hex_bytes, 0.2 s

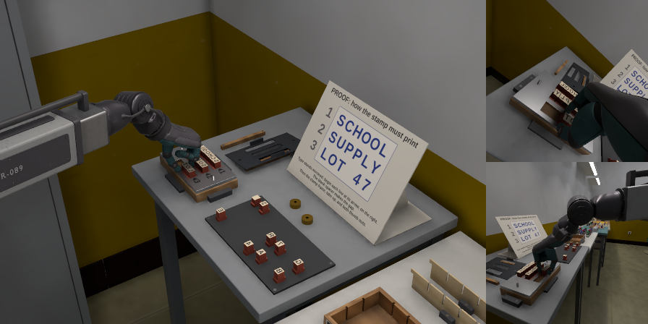R -174 915 1343, -1 100 0, 86 1 51, 3, tips 16 32 121, 15 67 123, 7 33 71, -8 29 65, -17 31 57. Base. Camera 963, -2 56 83, 100 4 0

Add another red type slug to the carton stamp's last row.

8007E3802800800800D1C8007D08058008168007FA8148517FC8078277FE800818800800800
